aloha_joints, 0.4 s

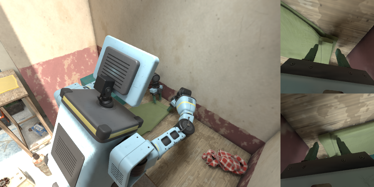R joints 108 13 -73 51 -90 84 -55, 650 -72 45, -6 35 -94, -100 0 6, 59. L joints 117 11 -99 47 114 -75 119, 649 65 37, -9 -33 -94, 100 -6 -7, 58. Torso joints 366. Base. Camera -125 -456 924, 54 51 -66, 70 -71 2
[2.044, 0.196, -1.719, 0.822, 1.981, -1.306, 2.076, 0.53, 1.877, 0.228, -1.279, 0.887, -1.563, 1.465, -0.953, 0.54, 0.366, 0.000, 0.000, 0.000]

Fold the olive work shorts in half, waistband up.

[2.016, 0.200, -1.717, 0.807, 1.970, -1.291, 2.054, 0.53, 1.847, 0.210, -1.289, 0.872, -1.577, 1.431, -0.960, 0.54, 0.366, 0.000, 0.000, 0.000]
